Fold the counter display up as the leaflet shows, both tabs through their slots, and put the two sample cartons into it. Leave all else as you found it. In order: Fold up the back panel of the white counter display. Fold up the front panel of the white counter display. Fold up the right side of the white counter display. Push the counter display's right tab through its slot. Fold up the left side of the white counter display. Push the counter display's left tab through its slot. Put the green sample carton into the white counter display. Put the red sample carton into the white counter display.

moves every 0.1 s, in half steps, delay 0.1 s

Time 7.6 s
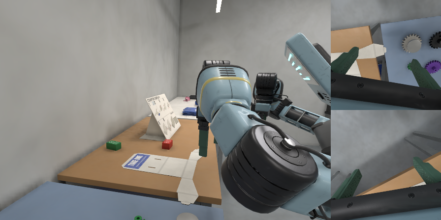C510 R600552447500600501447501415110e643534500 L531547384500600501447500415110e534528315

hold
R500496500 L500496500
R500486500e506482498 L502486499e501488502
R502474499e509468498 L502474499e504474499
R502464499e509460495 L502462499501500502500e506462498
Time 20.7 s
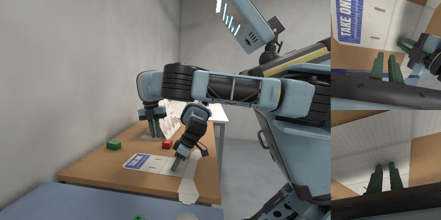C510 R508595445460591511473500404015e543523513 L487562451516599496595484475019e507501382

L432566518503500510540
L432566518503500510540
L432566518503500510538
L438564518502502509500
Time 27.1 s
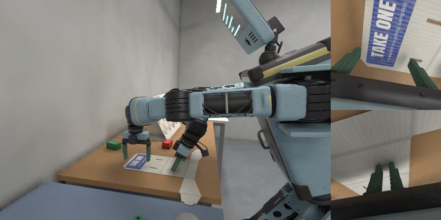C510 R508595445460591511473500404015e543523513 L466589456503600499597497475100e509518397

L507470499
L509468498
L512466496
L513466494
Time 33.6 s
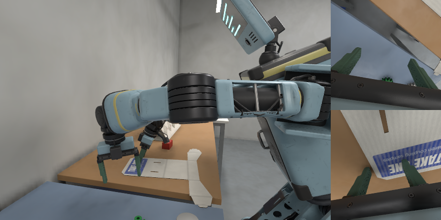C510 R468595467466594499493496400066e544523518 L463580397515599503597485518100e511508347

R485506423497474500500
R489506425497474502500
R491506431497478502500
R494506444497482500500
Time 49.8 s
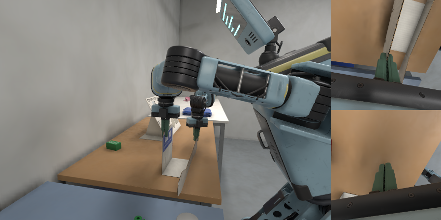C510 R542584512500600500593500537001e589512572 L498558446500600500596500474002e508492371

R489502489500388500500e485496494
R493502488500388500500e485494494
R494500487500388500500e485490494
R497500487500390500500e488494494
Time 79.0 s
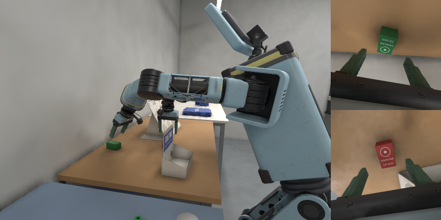C510 R502574514503600509404500529080e568509547 L431575504457588521456500410080e485504425

hold
hold
hold
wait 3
R498530501500500500494 L489530506500500500495
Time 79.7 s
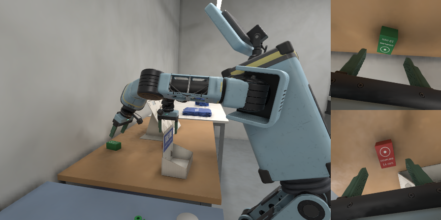C510 R502574514503600509404500529080e568509547 L431575503457588521456500410080e485504425

R498562504500500500488 L480558510500500500489
R499574506 L479570512
R499562506500500500493 L477556510500500500493
R502552503 L482548509
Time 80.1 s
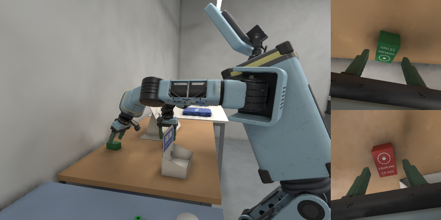C510 R502586515503600509404500529062e568515546 L427586505457588521456500410063e486511430

R502546503 L485542507
R501528502 L491526505
hold
hold
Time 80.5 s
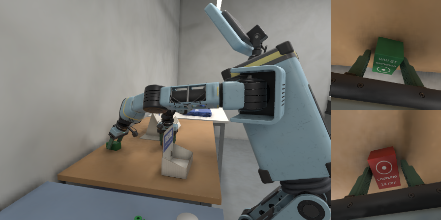C510 R502594515503600509404500529061e568521545 L424593507457588521456500410062e489518435

R502500499500500500477 L500500500501500502477
L500500500
hold
hold
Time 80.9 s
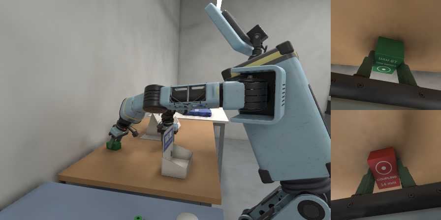C510 R502594515503600509404500529044e568521545 L425593507457588521456500410044e488518435

hold
L500500500500500500495
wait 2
R500472500 L500470500
R503444500500498500500 L503438498500502500500
R521426501500482500500 L519418482500504500500
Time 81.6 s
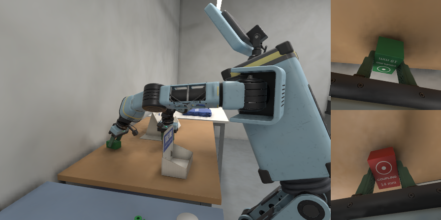C510 R502590515503600509404500529043e568519545 L424589507456587522456500410043e488517434

R545430503500464500500 L540420463499506498500
R564440503500450500500 L556422448499510498500e485428410
R577456503499442498500 L567432440499512498500e493434401
R582462504500436497500 L574436432499512498500e500448396
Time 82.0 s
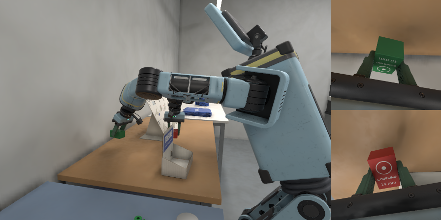C510 R513576516499599510400499500043e573510556 L434572498458587524450500413043e484503420

R585460504500432500500 L575434431499512498500e507454395
R584464503500430500500e552466553 L577434429499514498500e515462399
R577464503499428498500 L575434433500514500500e520468406
R558474503500428497500 L549458456e515484438
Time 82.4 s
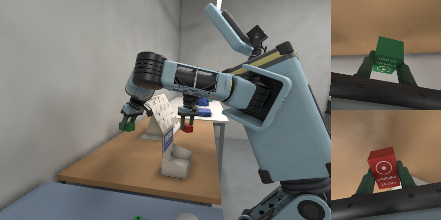C510 R531568517494599509413499451043e584503568 L450558484460587528442500418043e486493398

R536484500502432499500 L519486482
R514492502500454500500
R504498502499482498500 L498502501499502498500
hold
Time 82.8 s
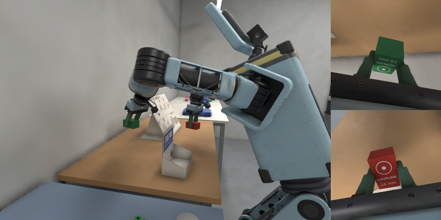C510 R537565518492599506439500421043e591500574 L454554480461588529440500420043e487490390

hold
hold
hold
B499500503
B497502513
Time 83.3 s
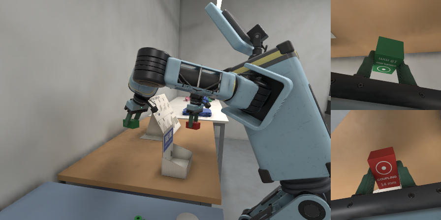C510 R537565517492600506439500421043e591500574 L454554480462588529440500420043e487491390

B492504529
B488506545
B484507558
B482507566
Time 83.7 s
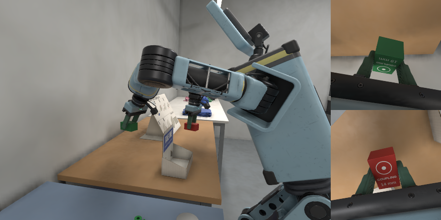C510 R534565508492600505446500416043e583500568 L454554464460588525446500416043e494490377

B482507568
B483507564
B485507556
B489505544
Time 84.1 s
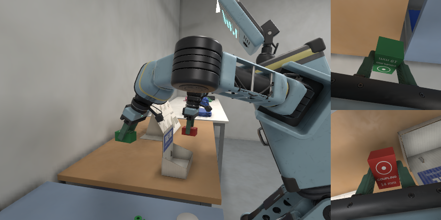C510 R528565483491600504463500407043e564500552 L459554424455588517464500407043e515491347

B493503529
B497501512
hold
hold
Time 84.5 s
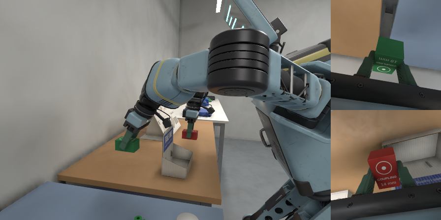C510 R528565471491600503472500404043e557500543 L464554406454588513473500404043e528491334

hold
hold
hold
hold
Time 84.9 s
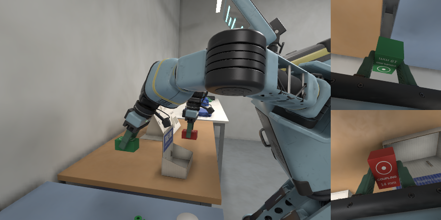C510 R527565472491600503472500404043e557500544 L464554407454588513473500404043e527490335

hold
R485518478
R471538457
R466548450
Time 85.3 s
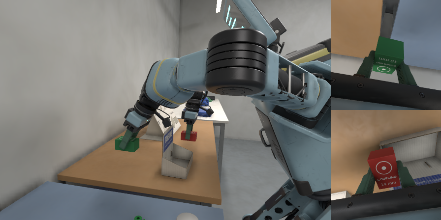C510 R525568469491600503472500404043e556501542 L464554407454588513473500404043e527490335

R468548459
R474550477500498503500
R482552494
R489550499
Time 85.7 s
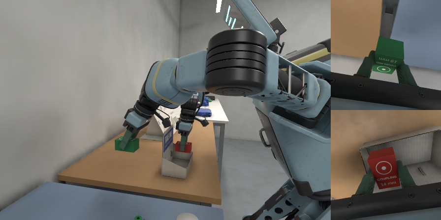C510 R519579462490599503473500404043e551508532 L464554407454588513473500404043e527491335

R494548502
R498546501500500500500
R500542500
R500534500
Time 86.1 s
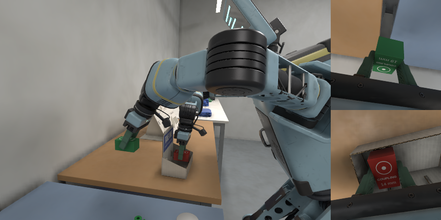C510 R518589462490599503473500404043e550514531 L464554407454588513473500404043e527490335

R500522500500500500514
R500510500500500500513
hold
hold
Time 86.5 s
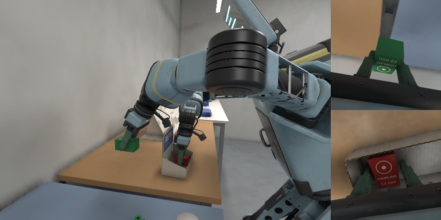C510 R518593462490599503473500404056e550517530 L464554407454588513473500404043e527491335

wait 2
R504470499
R509440498
R512426499
R517430505500498500505e505454516 L508500501
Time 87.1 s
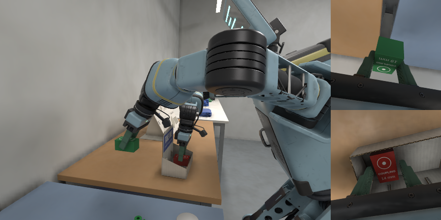C510 R519587461490599503473500404056e550513531 L464554407454588513473500404043e527490335

R530436525500496500500e514454534 L553498509
R547444550502492499511e527460557 L600496518
R559452565500490497500e539468576 L623496523
R563458573502488499506e547472580 L627498525
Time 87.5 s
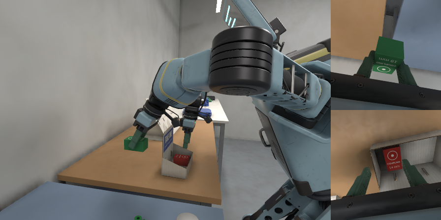C510 R525573467490599503476500403068e554504539 L475554409454588513473500404043e529490332

R562462576502488499500e555474579 L623502528
R562462576502488499506e563474580 L617508535
R562462576502488499500e568478574 L604526551
R558464571502490499500e570480567 L585540566
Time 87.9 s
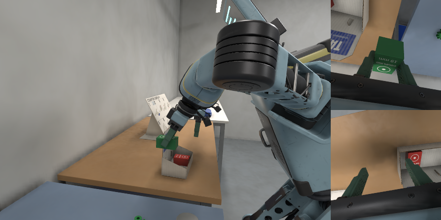C510 R539564483490599503485501401080e566498556 L501555415453588513473500404043e529488333

R536478546 L556558578
R512494516 L528568585
L510574587
R499500498500498500500 L503568582
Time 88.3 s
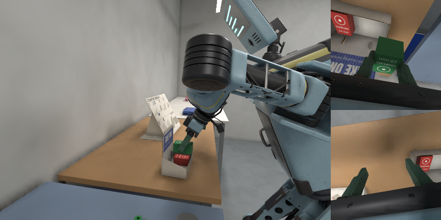C510 R547559493490599503489501401080e576496565 L514566431454588512473499404043e517491356

R500500500 L502542552
R500500500500500500500 L502514519
hold
hold
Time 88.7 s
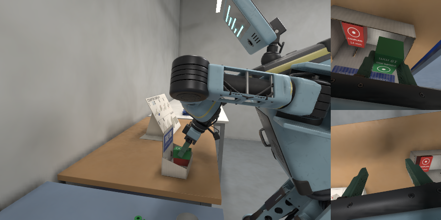C510 R547559493490599502490501401080e576496565 L515576443454588513473500404043e513498370

hold
hold
R501500502 L500498500
R501500502 L497498500
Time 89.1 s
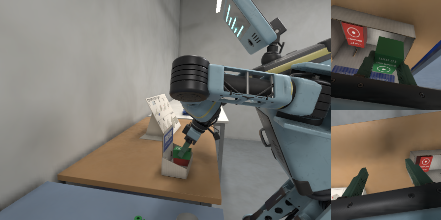C510 R547559493490599503490502401080e576496565 L515576442454588513473500404043e513498370

hold
hold
hold
L488518504500498500500
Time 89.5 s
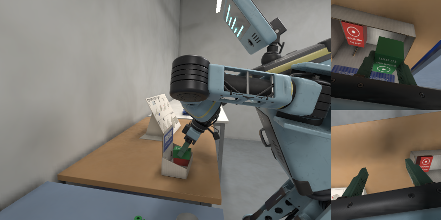C510 R547559493490599503490502401080e576496565 L514576442454588513473500404043e513498370

L476538509
L481548508500498500500e496526514
L489546506
L497544502
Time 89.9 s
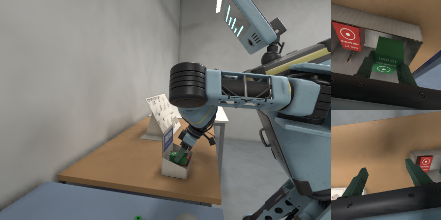C510 R547559493490599503490502401080e576496565 L510583444454588512474500403043e512502372

L500542500
L500534500
L500524500500500500514
L500510500500500500512
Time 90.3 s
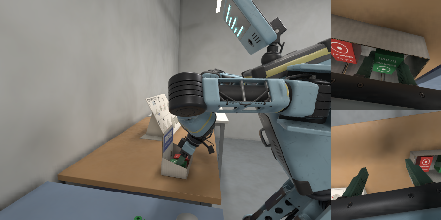C510 R547559493490599503490502401080e576496565 L510592444454588512474500403043e511508374

L500502500
hold
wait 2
L504472499
L509442498
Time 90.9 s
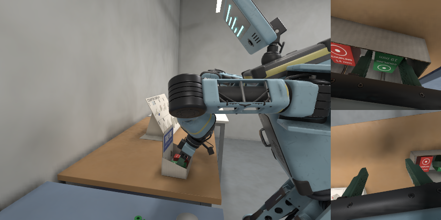C510 R547559493490599503490502401080e576496565 L510593444454588512474500403055e511509374

L510428497
L512428493499500498508
L517420479497504490500e513436464
L522412463492508481517
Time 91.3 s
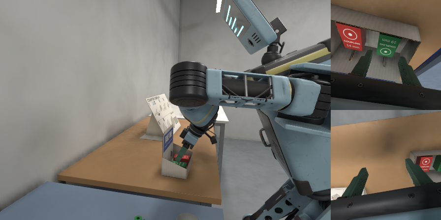C510 R547559493490599503490502401080e576496565 L513579443454588512474500403056e512500371

R500500500 L526408452489512473500
L528410448485514468507
L529424449483516462500
L527442456485518461500
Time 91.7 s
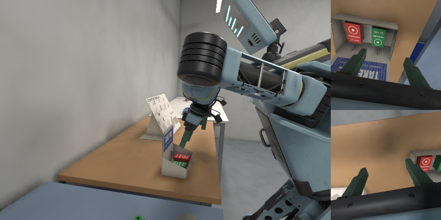C510 R547559493490599503490502401080e576496565 L518559434471595508466498406080e518486357

L517466474489512473500
hold
hold
hold
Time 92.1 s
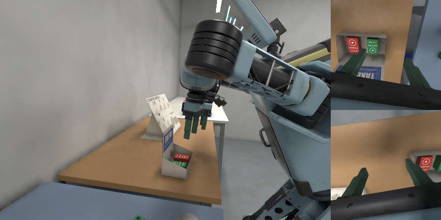C510 R547559493490599503490502401080e576496565 L522551428490599503458498409080e521483351

hold
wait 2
L500502500
hold
hold
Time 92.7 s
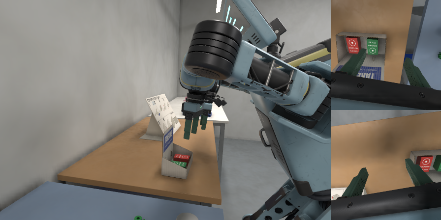C510 R547559493490599503490502401080e576496565 L522551428490599502458498409080e521483351

hold
hold
hold
hold
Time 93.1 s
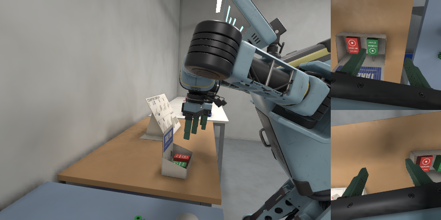C510 R547559493490599503490502401080e576496565 L522551428490599502458498409080e521483351

hold
hold
hold
hold
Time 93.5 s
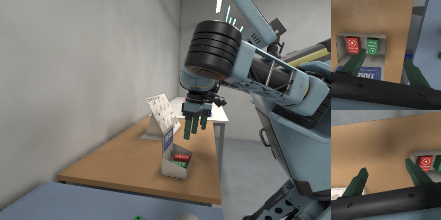C510 R547559493490599503490502401080e576496565 L522551428490599502458498409080e521483351

done
